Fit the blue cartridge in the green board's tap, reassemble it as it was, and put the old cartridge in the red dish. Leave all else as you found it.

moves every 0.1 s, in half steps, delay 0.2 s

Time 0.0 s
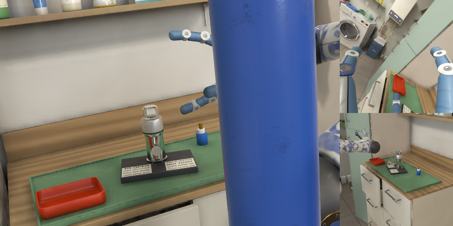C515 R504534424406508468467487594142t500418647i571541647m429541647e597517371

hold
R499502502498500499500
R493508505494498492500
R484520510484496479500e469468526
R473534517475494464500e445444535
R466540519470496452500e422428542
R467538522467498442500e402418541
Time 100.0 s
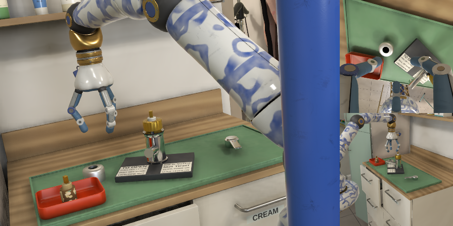C515 R448567485502600500599498513065t500459647i535520646m465520647e498501421

R488554496502484501500
R497528497
R498508499500498500500
R500498500
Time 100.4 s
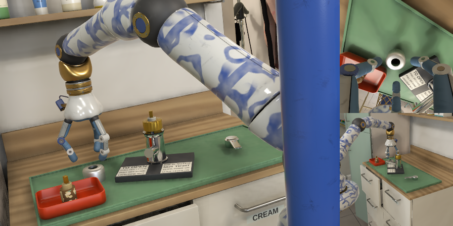C515 R441583483501600501594499534065t500459647i535520646m465520647e494507422

hold
R500504500
R500518500
R502534501i499500500m501500500
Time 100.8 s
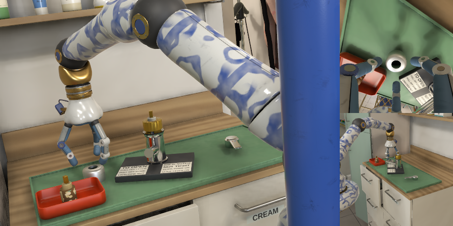C515 R441584483501600500594499535065t500459647i535520646m465520647e494507422

R502540501t500506499i493496499m507496499
R500540500t500503500i498499500m502499500
R500532500t500507499i492495498m509495498
R500524500t500499501i502501501m498501501
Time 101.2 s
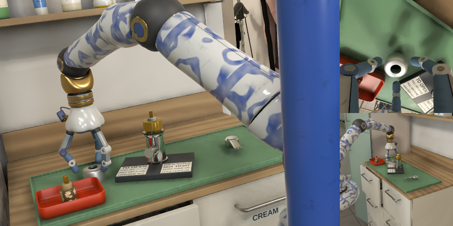C515 R441590483501600500594499535063t500460646i534520646m466520647e493508423

Ri502501501
R501504498m496502501
Rt500501500i499500500m501499500
Rt500506500i495498500m505497500
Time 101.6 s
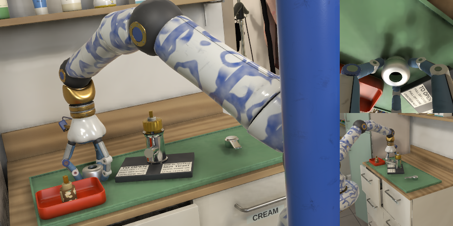C515 R441595483501600500594499535057t500463647i532518646m469518647e492510424

hold
Rt500506500i496497500m505497500
Rt500501500i500499500m505497500
Rt500510497i488493496m512493496
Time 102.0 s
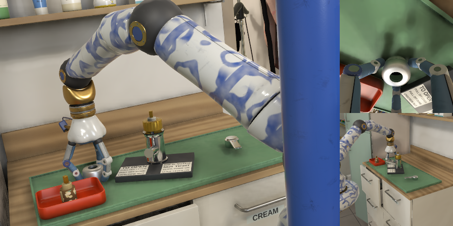C515 R441595483501600500594499535052t500466647i530518647m471517647e492510424

Rt500523490i472484486m527484486
Rt500534483i460478474m538478474
Rt500532484i462479476m536479476
Rt500530486
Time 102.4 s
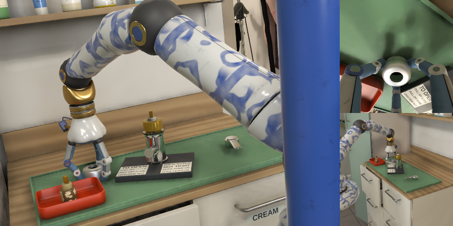C515 R441595483501600501594499535047t500468647i528516646m473515647e492510424

Ri463478477
Rm537479476
hold
R500498500
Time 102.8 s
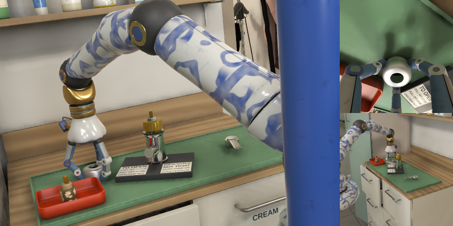C515 R441595483501600500594499535046t500470646i528517646m474515646e492510424

R500484500
R500462500
R504436501500498500500
R509416502500496500500
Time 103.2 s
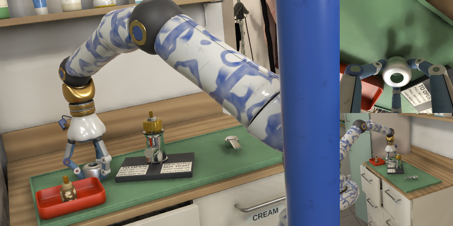C515 R441593483501600500594499535046t500470646i528517646m474515646e492509423

R519404505499494502500
R531404507499492502500
R547410512500490500500
R561420517500490500500
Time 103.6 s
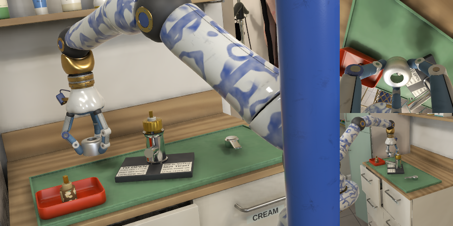C515 R444575483500600501593500538046t500470646i528517646m474515646e496504422

R574434519500492500500
R586446524498492499500
R592460526498492499500
R594470527501492498500
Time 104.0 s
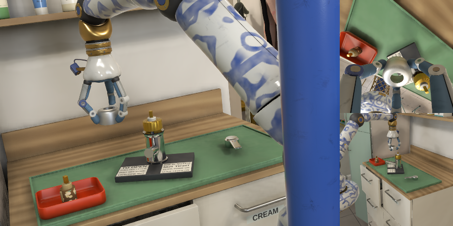C515 R458559487500600501590500544046t500470646i528517646m474515646e504497420

R588486522501494498500
R573500518500496500500
R544520513498496499500
R519534505
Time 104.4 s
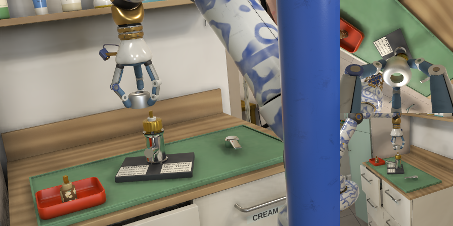C515 R476555492500600501588500548046t500470646i528517646m474515646e514491419

R503530500
R500514500
R500502500
hold
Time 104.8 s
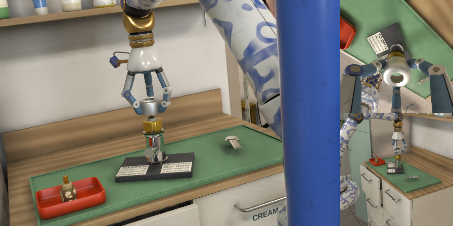C515 R480560493500600500587500550046t500470646i528517646m474515646e516490420

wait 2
R500506497
R500514497
R500518497
R501520498
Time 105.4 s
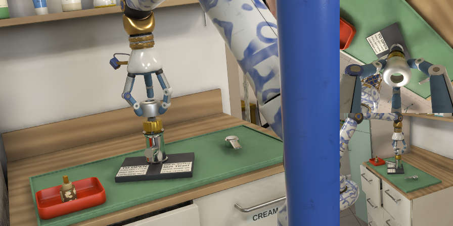C515 R480561492501600500587499550046t500470646i528517646m474515646e516490420

R500522500
R500520500
R500512500
hold
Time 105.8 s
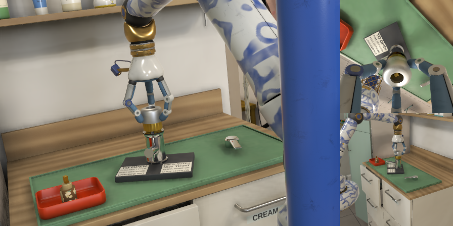C515 R480566492501600500587499550046t500470646i528517646m474515646e515490420

Rt500529487i462479477m537480476
hold
R500502500
R500512500
R500522500
R500524500
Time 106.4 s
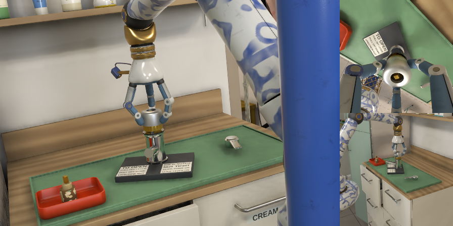C515 R480567492500600500587499550046t500470646i528517646m474516646e515491420

R501522498
R500520500
R500520500
R500526500500502500500
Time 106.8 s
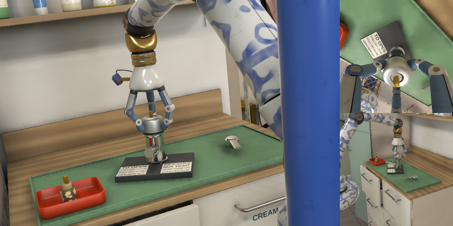C515 R480571492500600500587499550046t500470646i528517646m474516646e515491421

R500530500t500530485i463478477m536479476
R500532500498500499500t500531485i462478476m536478476
R500530500t500532484i461477475m537478475
R500520500t500533484i460477474m538477475
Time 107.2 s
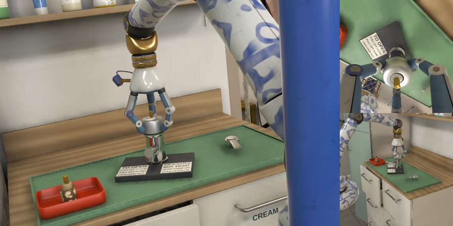C515 R480572492500600502587499549046t500470646i528516646m475516645e515491420

R500512500
R500504500
R500496500t500533483i459477473m539477473
R500496500
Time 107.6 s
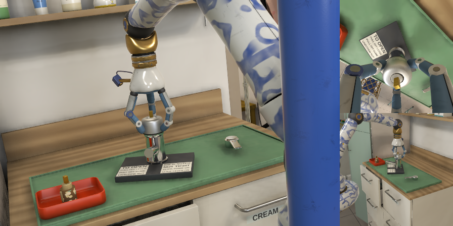C515 R480572492500600501587499549046t500470645i528516645m474515645e515491420

hold
hold
R500496500
R500494500
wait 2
Rt500518493i477487490m522487490
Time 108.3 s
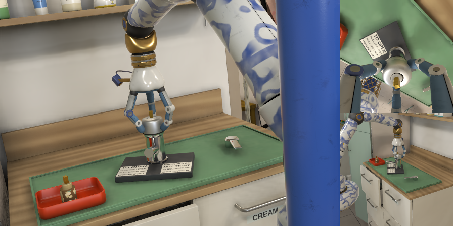C515 R480571492501600501587499549046t500470645i528516646m474516645e515491420

Rt500499500i499500500m501500500
Ri501500500m499500500
Rt500499500i501500500m499500500
Rt500499500i501500500m499500500
Rt500499500i501501500
Rt500499499m500501499
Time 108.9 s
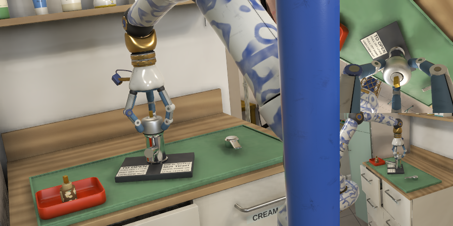C515 R480571492501600501587499549051t500467646i530518646m471517646e515491420

hold
hold
Ri499499499
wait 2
R501476498t500496501i503502501m496502501
R503448500t500495501i504502501m495502501
R512424504t500495501i504502501
R525422513500498500500t500501501i498499500m502498500
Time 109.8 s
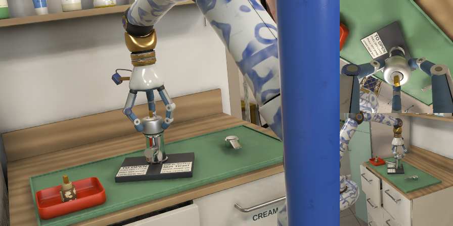C515 R480569492501600500587499549054t500466645i531518646m471518646e515491420

R557452526t500504500i495497499m505497499
R586492540500496500500t500515497i480489494m519489494
R601520547500496500500t500502500i498498500m501499500
R603528548500496500500t500510497i488493496m512493496
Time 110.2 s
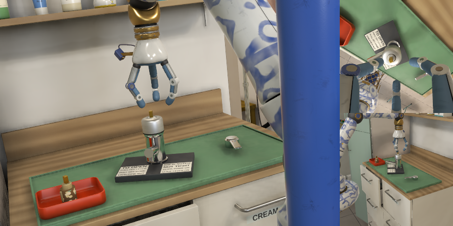C515 R486555495501600501587499550057t500464646i532519646m469518646e518489420

R600534545500494500500t500495502i508504503m492504503
R595540544t500496501
R594550543501496498500
R586560540501494498500
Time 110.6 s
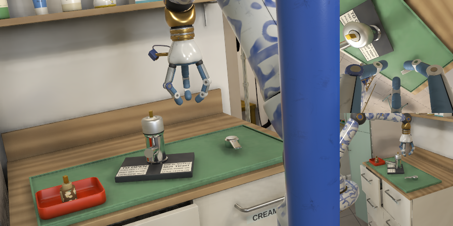C515 R507561504500600500585500553035t500472645i521512644m479512644e525490425

R573572534i501501500
R561580527500496500500
R540576517501496498500
R521562509
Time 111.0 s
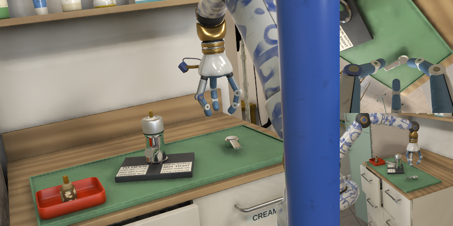C515 R526573513501600500583499556051t500466646i529517647m471516646e530495433

R506534502
R502512501
hold
hold
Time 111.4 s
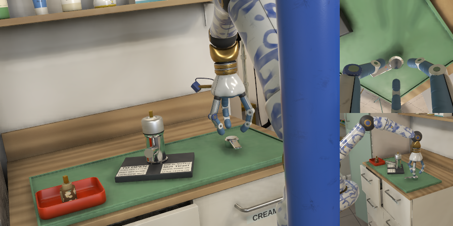C515 R532586515501600500582499557051t500466646i529517647m471517646e532499437

R498512499500502500500
R498526499500504500500t500502500i498499500m502499500
R500534500500504500500i496498499m504498499
R500532500t500509498i488493496m512493496
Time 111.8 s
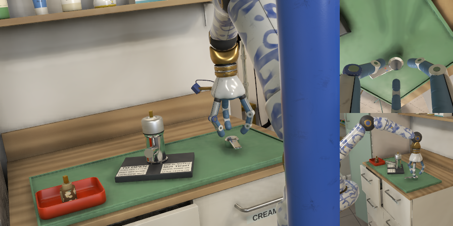C515 R531588515501600501582499557051t500466646i529517647m471517646e532499437

R500528500t500501500i498499500m502499500
R500522500i502501501m498501501
R500512500i506503502m495503502
Ri503502501
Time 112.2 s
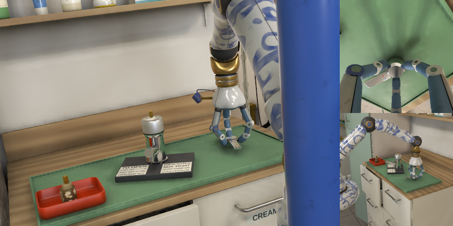C515 R531594515501600501583499556038t500471646i523513645m477513645e531501439

hold
Rt500505500i495497500m505498500
Rt500510500i491495500m509495500
Rt500507498i490494497m510494497
Rt500500501i499499500m501500500
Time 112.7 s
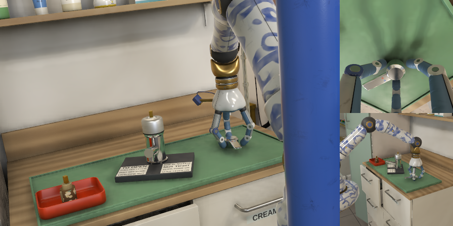C515 R531595515501600501583499556045t500469646i527515647m474515646e531501439

Rt500508497i489493495m511494495
Rt500522490i474485485m526486485
R500500500t500533481i462478471m538478471
Rt500533480i462478469m537478470
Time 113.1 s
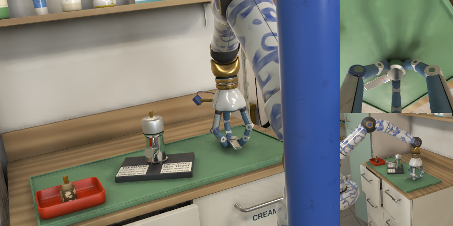C515 R531595515501600501583499556034t500474646i522512646m479512646e531501439

Rt500532481m536478471
Ri463478470
Rt500531482
hold
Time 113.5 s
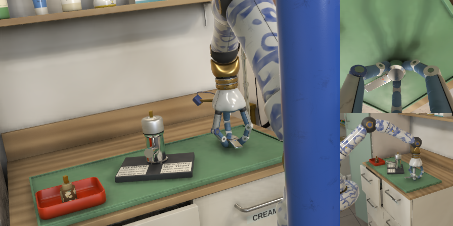C515 R531595515501600501583499556030t500477645i520512646m481512645e531501439

hold
R501476498
R498448499500502500500
R493420496500506500500
R484406492499508502500
R466402485499510502500
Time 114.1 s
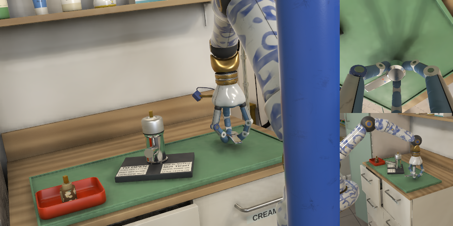C515 R531590515501600501583499555030t500477645i520512646m481512645e531500438

R448410475500512500500
R430424469500512500500
R418434464498510499500
R411448461498510499500
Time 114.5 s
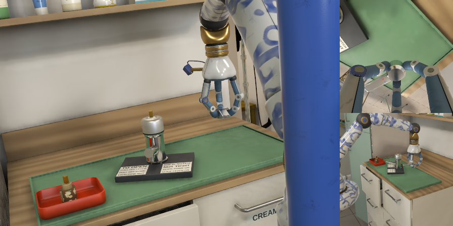C515 R525571512501600501587499549030t500477645i520512646m481512645e530494431

R406458460500510500500m535477471
R405464456499510502500
R405470456499508502500
R403478457499506502500
